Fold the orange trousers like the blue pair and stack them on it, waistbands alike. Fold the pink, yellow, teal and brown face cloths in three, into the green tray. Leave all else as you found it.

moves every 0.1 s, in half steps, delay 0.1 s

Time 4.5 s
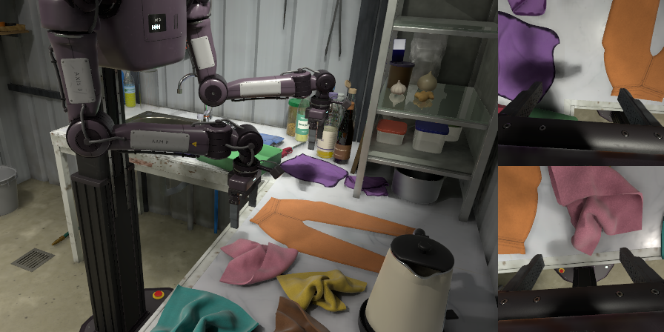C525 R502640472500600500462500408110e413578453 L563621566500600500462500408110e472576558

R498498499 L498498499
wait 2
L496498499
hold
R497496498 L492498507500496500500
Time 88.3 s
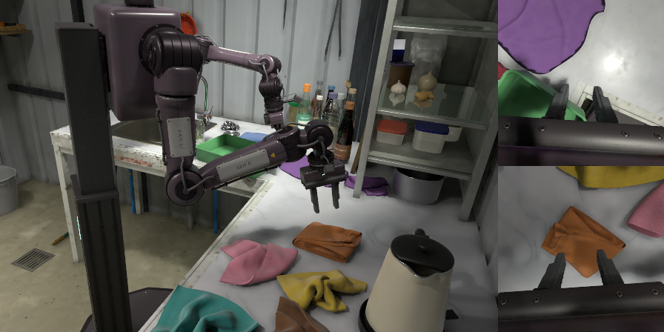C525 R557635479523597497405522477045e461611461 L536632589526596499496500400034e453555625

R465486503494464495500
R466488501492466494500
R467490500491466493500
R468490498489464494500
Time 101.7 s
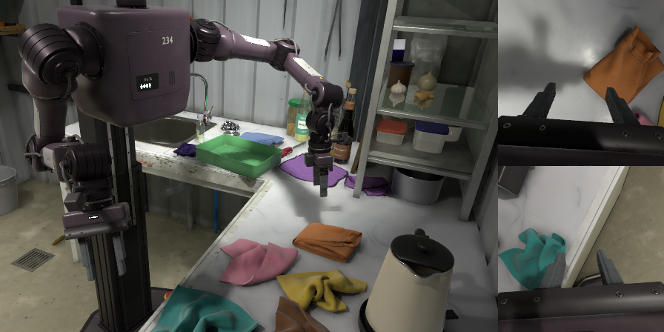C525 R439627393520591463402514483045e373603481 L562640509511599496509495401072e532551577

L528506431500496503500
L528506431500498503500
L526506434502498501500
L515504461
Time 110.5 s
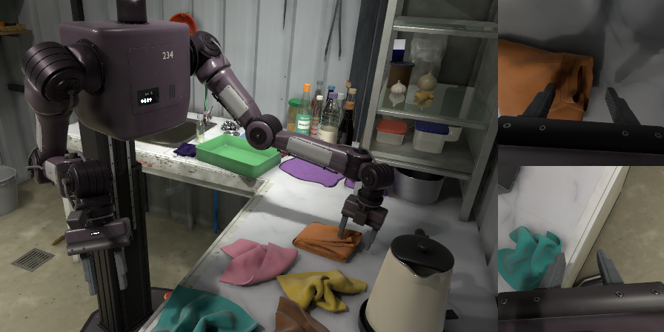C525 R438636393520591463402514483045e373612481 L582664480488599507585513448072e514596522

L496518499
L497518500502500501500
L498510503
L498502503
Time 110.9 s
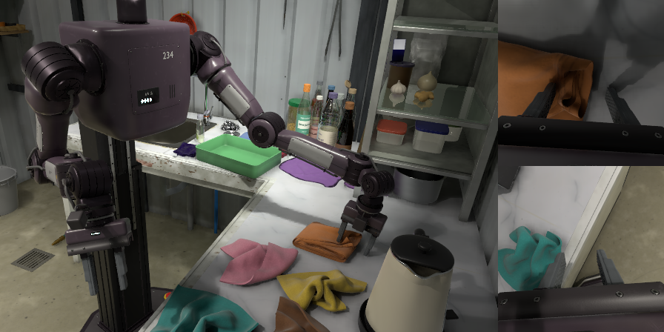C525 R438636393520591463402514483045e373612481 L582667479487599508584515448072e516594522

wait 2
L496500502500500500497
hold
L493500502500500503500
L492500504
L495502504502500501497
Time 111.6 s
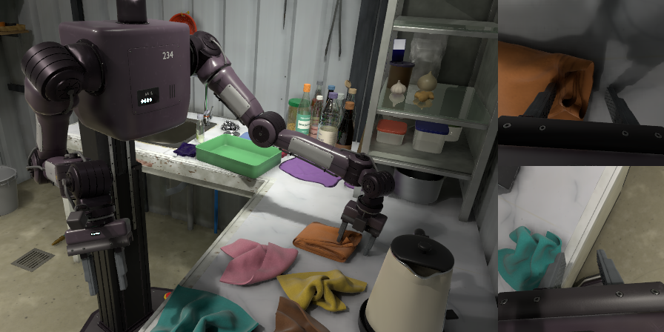C525 R438636393520591463402514483045e373612481 L582667480486599508584517448069e516594522

L495502504
L492502504502500501497
hold
L492502504500500503497
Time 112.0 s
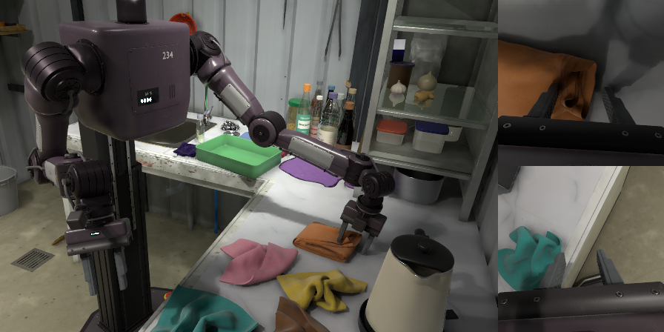C525 R438636393520591463402514483045e373612481 L581667480485598509584518449063e516594521

hold
L492502504500500503497
L492502504502500504500
L492502504502500504497
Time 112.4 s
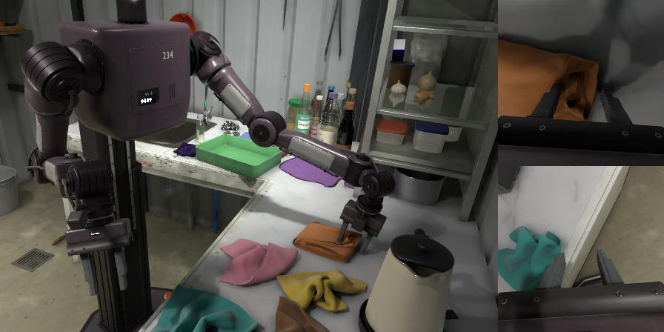C525 R438636393520591463402514483045e373612481 L580667480483598510584519449058e517593521

L491502505
L491502505503500502497
L491502505502500504500
L492502504502500504497
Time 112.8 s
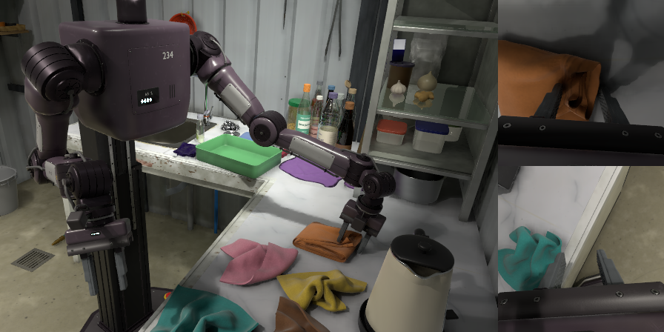C525 R438636393520591463402514483045e373612481 L580667481482598511583522449053e517593521

L491502505504500505500
L491502505504500505497
L491502505504500505500
L491502505504500505497
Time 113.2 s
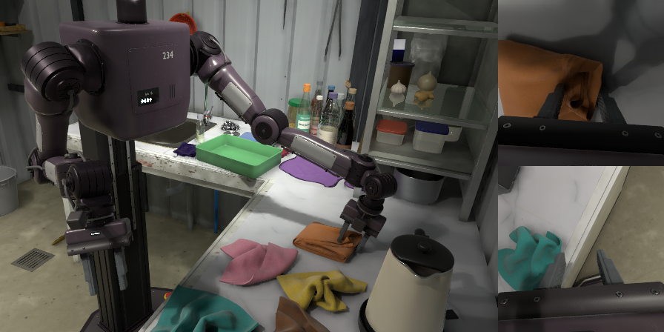C525 R438636393520591463402514483045e373612481 L579667481479597513583525450048e518590520

L489504507504500505500
L489504507502500507497
L488504506504500508500
L488504506504500508497
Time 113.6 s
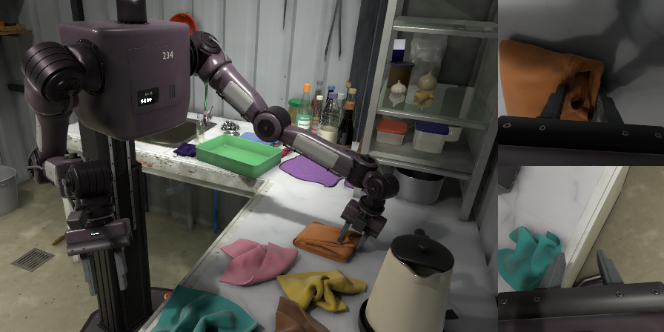C525 R438636393520591463402514483045e373612481 L579667481476596514582528450043e521587519

L487506507505500509500
L486506505505500509497e516456477
L485506509505502509500e511460473
L485506509504502508497e499478479
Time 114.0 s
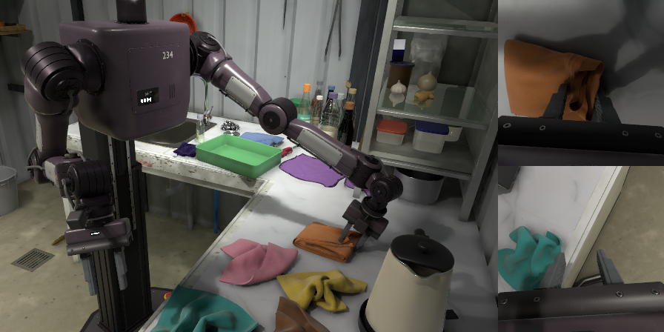C525 R438636393520591463402514483045e373612481 L579666481471594517581534451038e524579514

L483506509504500505500e494500488
L484504508502500504497e495506496
R499498502 L483506509502500504500
L485504509502500504497
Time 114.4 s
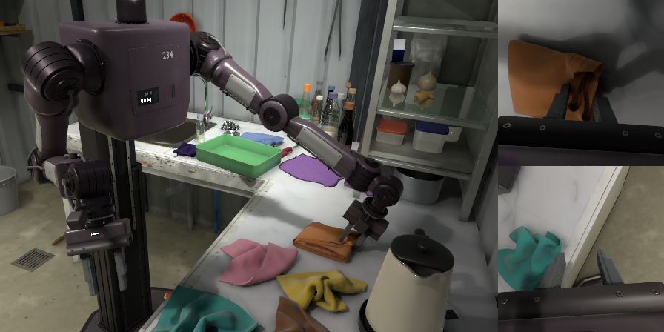C525 R438636393520591463402514483045e373612481 L578667482469593519580536451033e523578513

L483504509
L485502509502500504497
hold
L488502506502500501497
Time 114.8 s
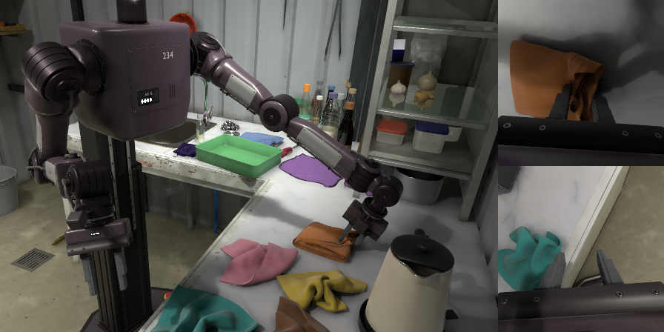C525 R438636393520591463402514483045e373612481 L578667482468593519579537452028e523578513

hold
L491502505499500502497
hold
L491500505500500500497
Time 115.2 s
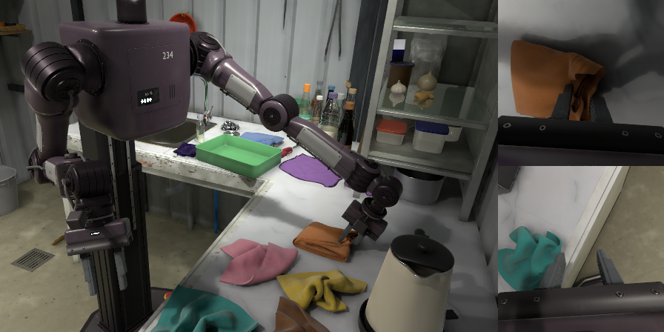C525 R438636393520591463402514483045e373612481 L577667482468593519579538452024e523578513

hold
L492500504500500500497e501498498
Le509480495
L495500504500500500497
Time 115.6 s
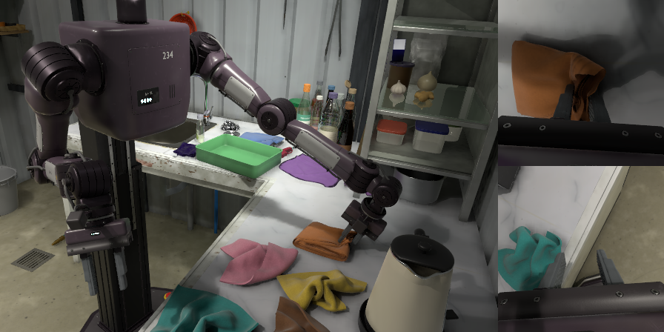C525 R438636393520591463402514483045e373612481 L577667483467592519579538452020e523579513

hold
hold
L496502502500500500497
Le497500500
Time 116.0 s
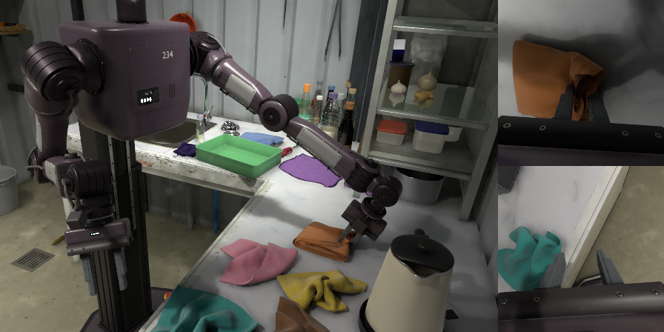C525 R438636393520591463402514483045e373612481 L577667483467592520579538452018e523578513

hold
hold
hold
hold
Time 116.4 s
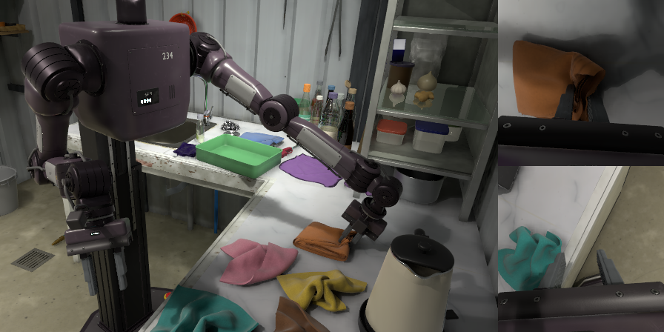C525 R438636393520591463402514483045e373612481 L577667483467592520579539452018e523578513

hold
L495502504498500499491e492514504
L495502504498500499491e487526507
L492500504500500500491e487524507
Le491518505
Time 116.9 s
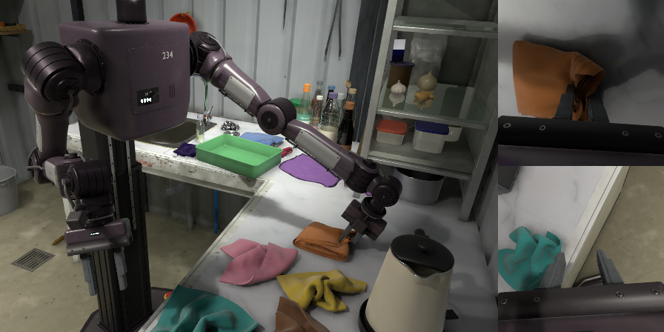C525 R438636393520591463402514483045e373612481 L577667483467592520579538452018e521583514

Le495508504
L494502505500500500493e495502504
L494504505498500499493e497502500
L495504504498500499494e500502497
